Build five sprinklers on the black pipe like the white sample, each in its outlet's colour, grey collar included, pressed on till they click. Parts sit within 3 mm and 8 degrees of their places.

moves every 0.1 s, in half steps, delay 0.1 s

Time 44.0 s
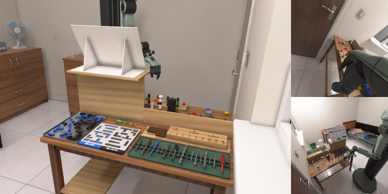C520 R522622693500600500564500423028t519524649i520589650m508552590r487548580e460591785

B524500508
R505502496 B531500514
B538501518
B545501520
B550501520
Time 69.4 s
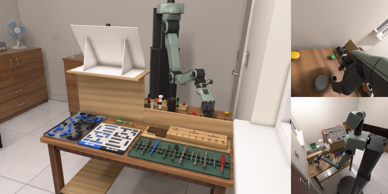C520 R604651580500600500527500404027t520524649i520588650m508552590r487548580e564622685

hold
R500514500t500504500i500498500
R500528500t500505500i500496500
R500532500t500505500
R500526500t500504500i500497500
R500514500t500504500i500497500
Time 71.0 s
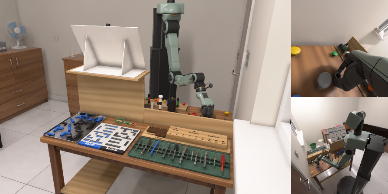C520 R604657580500600500527500404010t520536649i521579650m508552589r487548579e564622687

R501450483500502500500t501510497m500500496r500500496
R501434466500504500500t501511497i502489497m500500496r500500497
R500432444502504499500m500500496r500500497
R502438427502504499500m500500496r500500497
R504444420501506502500m500500496r500501497
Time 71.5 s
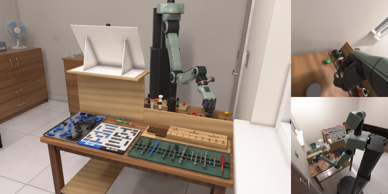C520 R604644573500600500525500403008t520537648i521578650m508552583r487548574e567618677

R504454420499506502500
R501476431498506501500m500500496r500501497
R501500446
R501516466500504500500
R501524487m500502499r499501498
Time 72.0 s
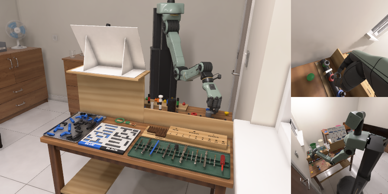C520 R605635552500600501520501402009t520537648i521578650m508552577r487550569e571605658

R500516500498502499500
R501506502
hold
hold
R500510500
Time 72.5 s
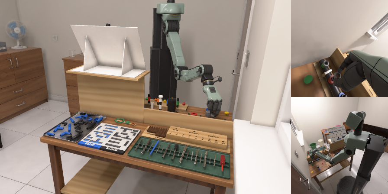C520 R605638551500600500518500402009t520537648i521578650m508554576r486551567e571606659

R498518501498500501500
R499522502
R501522502
R500522500
R500520500
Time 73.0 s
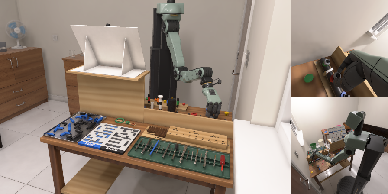C520 R605643551500600500518500402009t520537648i521578650m508554576r486551567e570607660

R500518500
R500514500
R500506500
hold
hold
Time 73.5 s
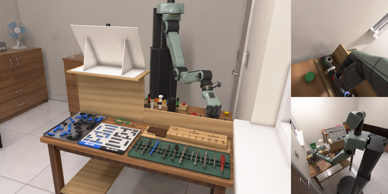C520 R604646551500600499518499402009t520537648i521578650m508554576r486551567e570608661

Rt501506499i500495499r500501500
R500498500t501500500i500499500r500500499
Rt500499500i500501500r500499500
R500500500r500499500
Rt500499500i500501500
R500498500t500499500i500501500
R500484500t500495500i500505500m500500501r500500501
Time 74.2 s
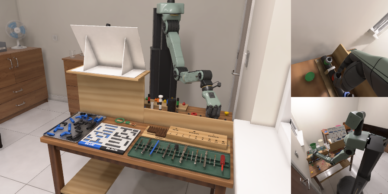C520 R604646551500600499518500402012t520535649i521580650m508554576r486550567e570608661

R496468501t500490500i499509500m500499506r500499506
R484456502499500504500t500490500m500498509r500500508
R467452507499500511500i499504500m500498509r500500508
R441452513498494513500m500500507r501499506
R418458519498486513500r501499504
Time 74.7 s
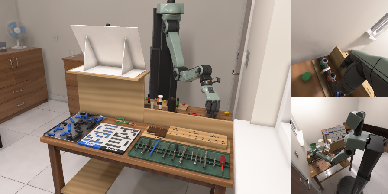C520 R601637552496600498518499402026t520525649i520588650m508552585r486550575e570607660

R405464525498482513500m500500503r500499503
R404470530498480513500r500500502
R406476535499482511500m500500501
R408480543499484511500
R411484553497484511500
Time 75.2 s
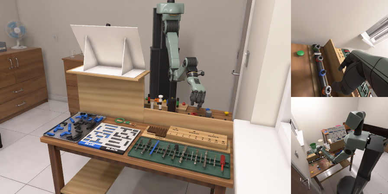C520 R573627561484599493535499406027t520524649i520588650m508552589r487549580e558613666

R413488560497486511500
R417492565497488511500
R422496568497490511500
R425500573499492511500
R426504575499492511500
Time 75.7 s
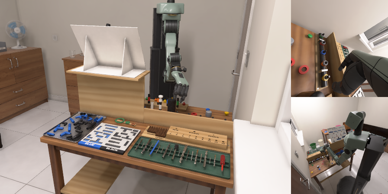C520 R552624576477596486546498411027t520524649i520588650m508552589r487549580e551619677

R423508572496490509500
R417514567496490509500
R412520555497488511500
R407528539495484512500
R405536517495480510500
